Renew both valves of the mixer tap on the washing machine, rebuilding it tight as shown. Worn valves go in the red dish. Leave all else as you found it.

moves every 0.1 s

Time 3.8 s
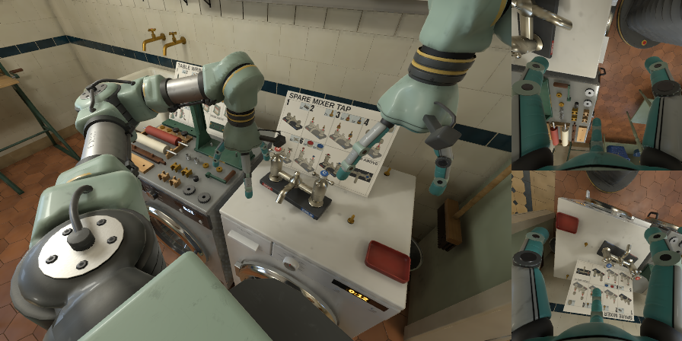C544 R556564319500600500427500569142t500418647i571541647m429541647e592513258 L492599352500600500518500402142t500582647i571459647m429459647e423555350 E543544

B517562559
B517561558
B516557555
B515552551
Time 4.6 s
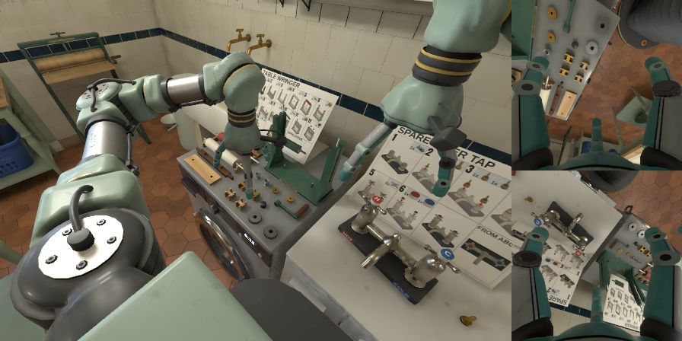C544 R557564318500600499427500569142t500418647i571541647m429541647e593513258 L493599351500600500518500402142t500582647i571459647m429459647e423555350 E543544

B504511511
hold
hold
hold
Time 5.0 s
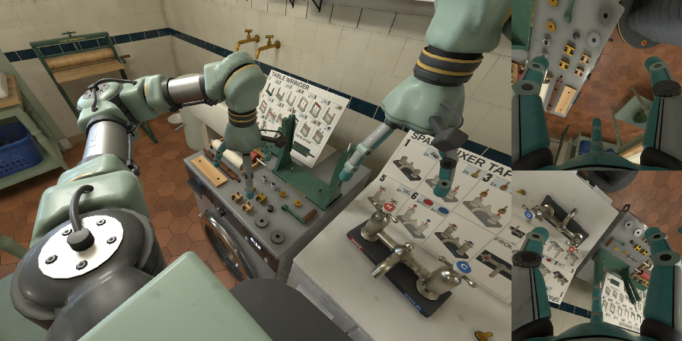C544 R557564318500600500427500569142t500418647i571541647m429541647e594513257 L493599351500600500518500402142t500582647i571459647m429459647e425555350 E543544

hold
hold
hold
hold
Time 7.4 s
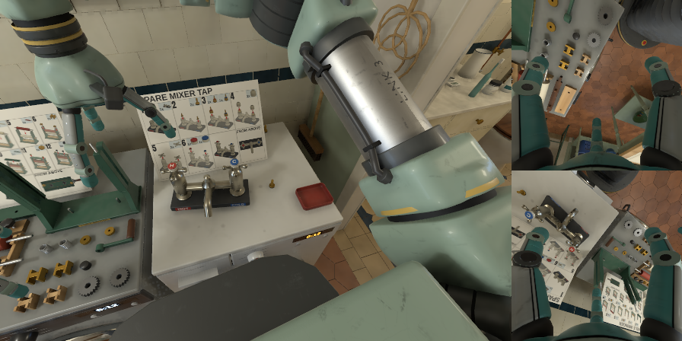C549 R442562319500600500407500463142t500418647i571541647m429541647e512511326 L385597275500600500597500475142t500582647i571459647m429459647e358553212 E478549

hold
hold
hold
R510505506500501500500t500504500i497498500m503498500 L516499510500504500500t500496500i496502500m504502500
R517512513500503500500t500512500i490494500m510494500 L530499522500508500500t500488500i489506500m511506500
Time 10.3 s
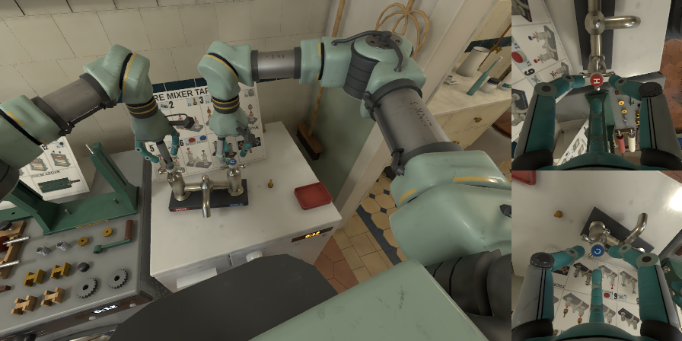C549 R483607357500600500401500489042t500471646i525514647m475514647e553541343 L438606353500600500555500416042t500529647i525486646m475486646e403553291 E478549

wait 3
R499498498
R499497497 L500498497
L500497497
R500497497
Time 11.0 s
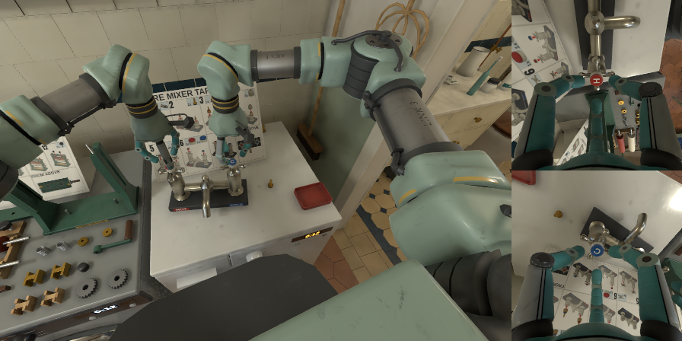C549 R483606357500600500401500489042t500471646i525514647m475514647e553541343 L438606352500600500555500416042t500529647i525485646m475485646e403553291 E478549

hold
hold
hold
R500510498t500504500i496497500m505497500 L500511499t500495500i496502500m504502500
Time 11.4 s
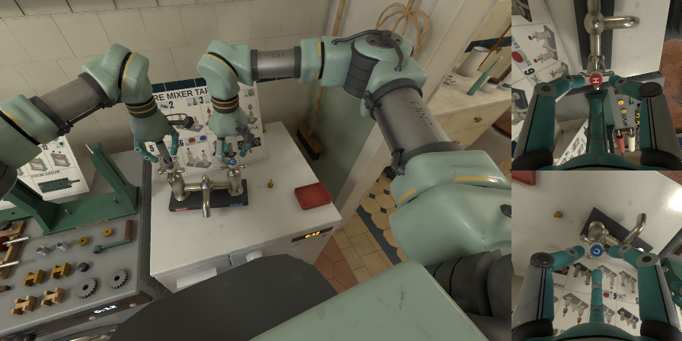C549 R483606357500600500401500489042t500471646i525514647m475514647e553541343 L438606352500600500555500416042t500529647i525485646m475485646e403553291 E478549

R499521498 L499521499
R499526498t500504500i496497500m505497500 L499526499t500495500i496502500m504502500
R499521499t500504500i495498500m505497500 L499521499t500495500i496503500m504502500
R500512499t500504500i495498500m505497500 L500512499t500495500i496502500m504502500
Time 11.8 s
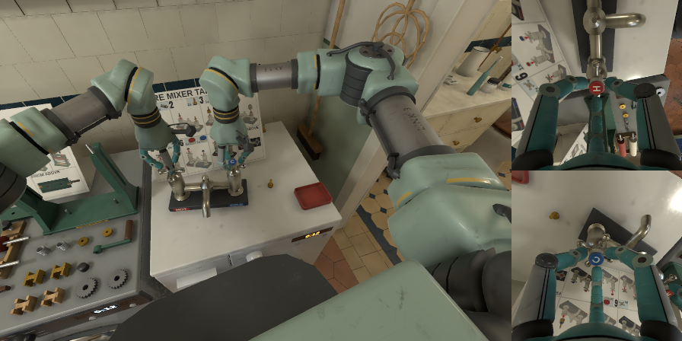C549 R483613357500600500401500489029t500477646i519511647m481511647e552545344 L438614353500600500555500416029t500522647i520488646m480488646e403557291 E478549

Rt500504500i495498500m505497500 Lt500495500i496503500m504503500
Rt500504501i495497500m505497500 Lt500495500i496502500m504503500
Rt500504500i495497500m501499499 L500499498t500500499i496502500m504503500
Rt500501500i499499500m503498499 Lt500501500i501500500m504502500
Rt500507497i491494495m512493494 Lt500494497i494504497m505503497
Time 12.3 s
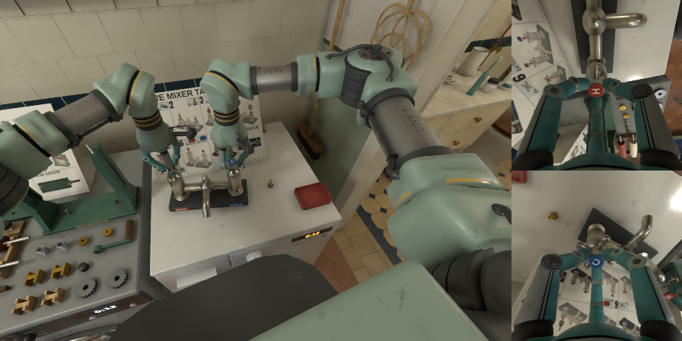C549 R483614357500600500401500489022t500480647i515509647m483510647e552546344 L438614353500600500555500416023t500520647i518490647m484491647e403558291 E478549

Rt500513493i484490489m520489489 Lt500486495i485509492m514508492
Rt500514493i483490489m520488488 Lt500484493i482510490m516510490
R500498499500487500500m518489489 L500498499500488500500
R500498499500465500500i484491491 L500498499500465500500
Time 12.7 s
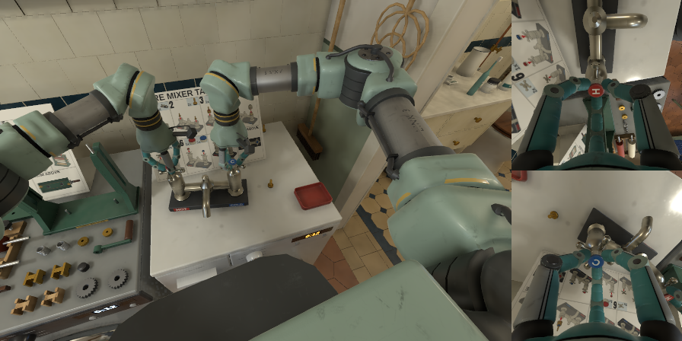C549 R483615357500600500401500487019t500481646i514509646m485509647e552546344 L438615352500600500556500417019t500517646i516490646m485492646e403558291 E478549

R500498499500443500500 L500498499500443500500i482510490m516509491e506514502
R500498499500430500500i485490491 L500498499500430500500t500484493i481511489m518509490
R500498499500425500500 L500498499500425500500t500483491i479512487m520511488
R500498499500424500500i484488490m521491489 L500498499500424501500t500481490i477513485m522512486
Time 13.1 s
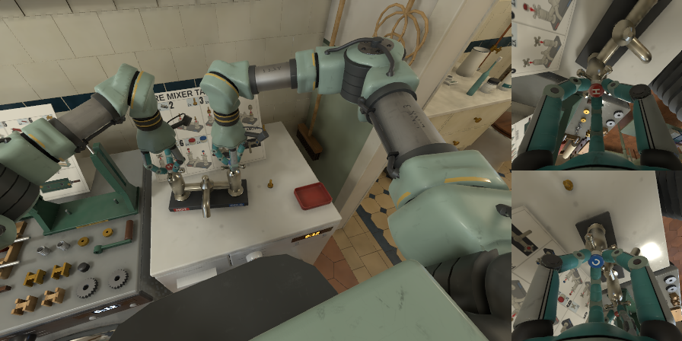C549 R483615357500600500431500428019t500482646i514510646m484507647e551543344 L438615353500600500596499471019t500517646i516491646m485491646e404563291 E478549

R500498499500424500500t500515493i482487488m523490487 L500498499500424501500
R500498499500425500500t500517491i480485486m525489485 L500498499501425501500t500481490
R500498499501426500500t500518491i479485485m526489484 L500498499501426500500e505508502
R500498499501427500500 L499498499501427500500e504505502
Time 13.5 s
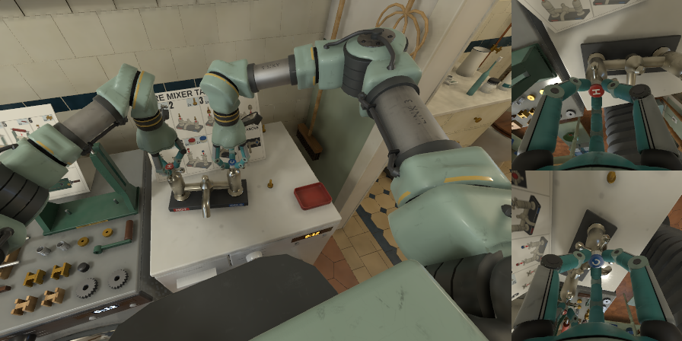C549 R483615357500600499507499400018t500482646i514509646m485508646e550540343 L438615353500600500586500551019t500517646i515490646m485491646e405566291 E478549

R500498499500427500500 L499498499500427500500e504501502
R500498499500427500500 L499498499500427500500e503499502
R499498499500427500500 L499498499500427500500e503498502
R499498499500427500500 L499498499500427500500
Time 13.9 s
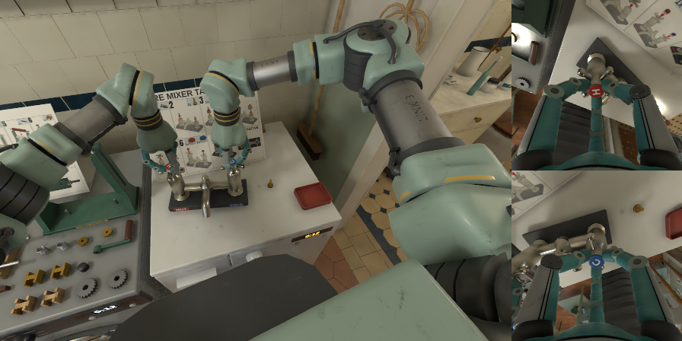C549 R483615357500600500583500444018t500482646i514509646m485508646e550537343 L438615353500600500512500599019t500516646i515490646m485491646e405566291 E478549

R499498499500427500500 L499498498500427500500e503500502
R499498499500427500500 L499498498500427500500e503500502
R499498498500427501500 L499498498500427500500e502497502
R499498498500427501500 L499498498500427500500
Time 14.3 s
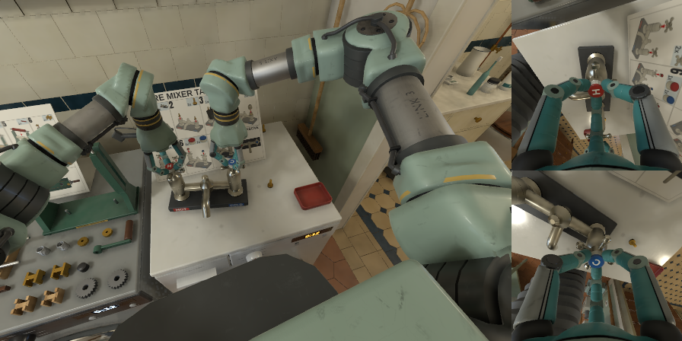C549 R483615357500600500598500522018t500482646i514509646m485508646e549534342 L438615353500600500437500577019t500516646i515490646m485491646e405567291 E478549

R499498498500427500500 L499498498500427500500e503499502
R499498498500427500500 L499498498500427500500e503499502
R499498498500427500500 L499498498500427500500
R499498498500427500500 L499498498500427500500e503499502
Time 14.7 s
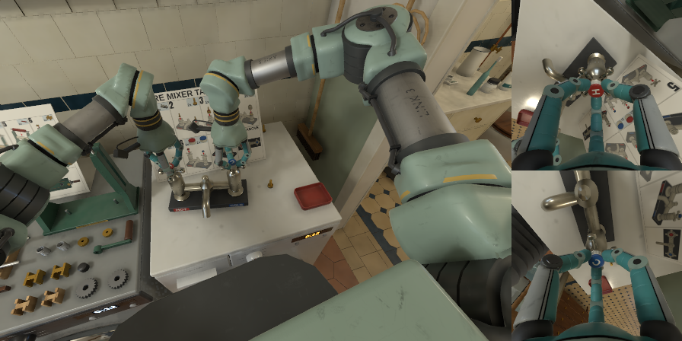C549 R483615357500600500552500586018t500482646i514509646m485508646e548532342 L438615353500600500400500508019t500516646i515490646m485491646e405567291 E478549

R499498498500427500500 L500498498500427500500
R499498498500427500500i479484485m526489484 L500498498500427500500e503501501
R499498497500427500500 L500498498500427500500e503501501
R500498498500441500500 L500498498500441500500
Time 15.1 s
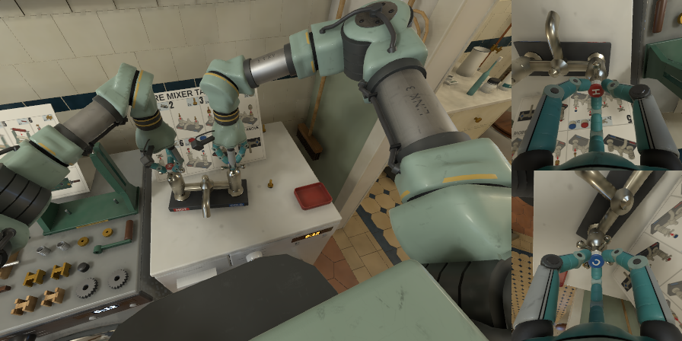C549 R483615357500600500474500597018t500482646i514509646m485508646e548531342 L438615353500600500426500433019t500516646i515490646m485491646e405567291 E478549

R500498498500462500500 L500498498500463500500
L500498498501483500500
Rt500514493i482486488m523491487
Rt500512494i485488490m520493490
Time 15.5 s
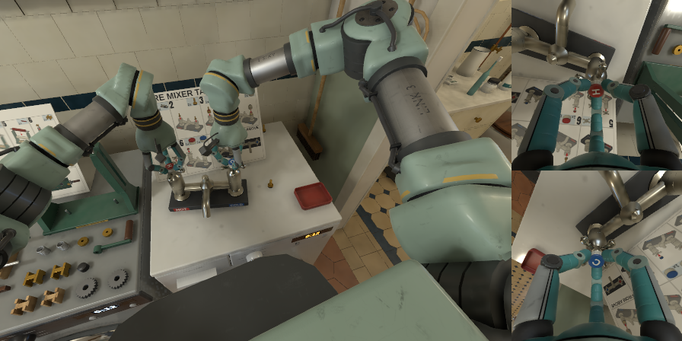C549 R483614357500600500452500588018t500482646i514509646m485509646e547530341 L438614352500600500443500418019t500516646i515490646m485491646e405568291 E478549

L500498498500500500500
Rt500508496i489491493m514495493 Lt500486493i484510491m516509491
R500498498500501500500t500503499i496497498m504498498 L500498499500501500500t500496498i495503498m505503498
Rt500499500i500501500m499500500 L500498499500502500500t500501500i501500500m499500500e501494501
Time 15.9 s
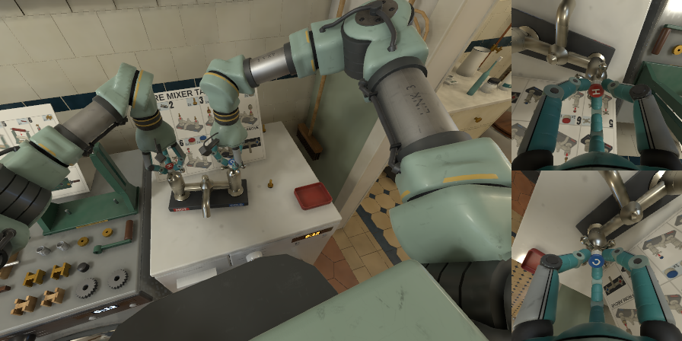C549 R483614357500600500453500588021t500481646i515509646m485509647e547530341 L438614352500600500443500418020t500517646i516490646m485491646e405568291 E478549

R500498498500502500500t500498500i501501500m498501500 Lt500502500i502499500m498499500e501494501
R500499498500508500500t500497500i502501500m498501500 L499499498500508500500t500503500i503499500m498498500e499490501
R500499498500528500500t500497500i502501500m498501500 L500499498500528500500i502499500m498498500e498485501
R500499498500551500500t500499500 L500499498500551500500t500502500
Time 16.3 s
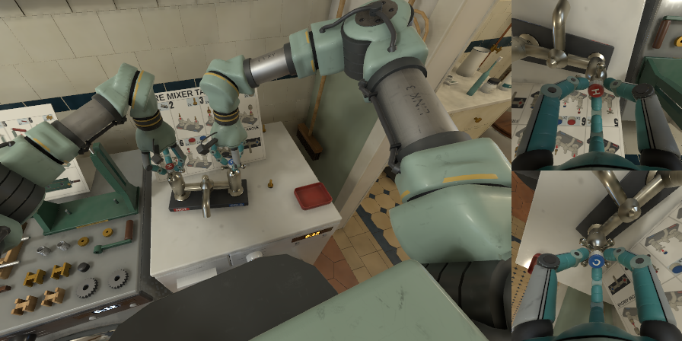C549 R483614357500600500467500594027t500478646i517511647m482511647e547530342 L438615353499600500430500428027t500521647i519488646m482489646e405565291 E478549

R500499498500568500500 L500498498500568500500t500502500m498499500
R500499498500576500500i502501500m498501500 L500499498500575500500t500502500i501500500
R500499499500578500500t500499500 L500498499500577500500t500502500
R500498499500579500500 L500498499500578500500m499500500
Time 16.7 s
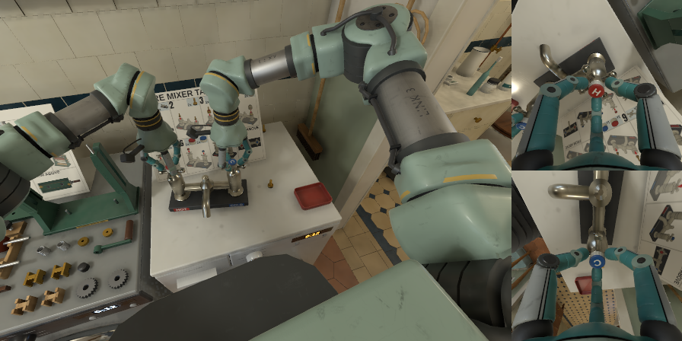C549 R483615357500600499546501589029t500478646i519512647m480512647e548532342 L438615353500600500400500502030t500523647i520488646m481488646e403559291 E478549

R501498499501579500500i501500500 L500498499499578500500
R500498499501578500500i501500500 L500498498500578500500
R500499498500578500500 L500499498500579500500
R500499498500578500500 L500498498500579500500
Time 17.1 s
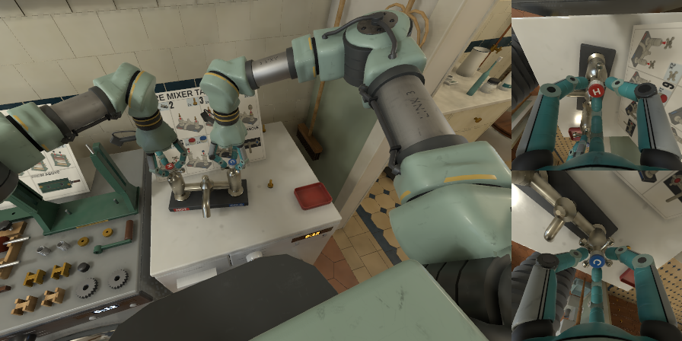C549 R483614357500600500598500522031t500477646i520512647m480512647e549534342 L438615353500600500437500578030t500523647i520488646m480489646e403553291 E478549

R500499498500579500500 L500499498500579500500
R500498499500579500500 L500498499500578500500
R501498499500579500500 L500499498500578500500e504494503
R501499498500579500500 L500498499500578500500
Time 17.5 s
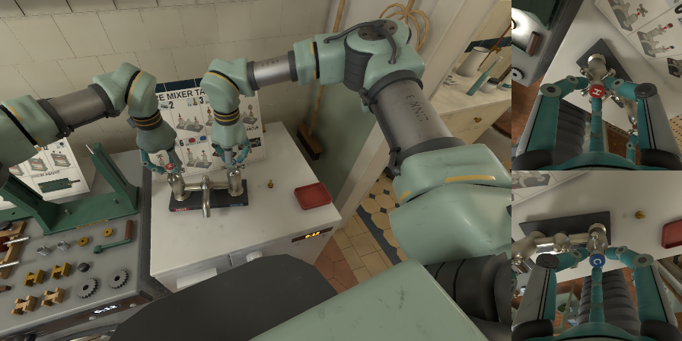C549 R483614357500600500579500439031t500477646i520512647m480512647e550537343 L438615353500600500519500598030t500523647i520488646m480489646e403549291 E478549

R501499498500579500500 L501499498500578500500
R500499498500578500500e498508501 L501499498500579500500
R500499499500578500500 L500499498500579500500
R500499499500578500500 L500498498500579500500
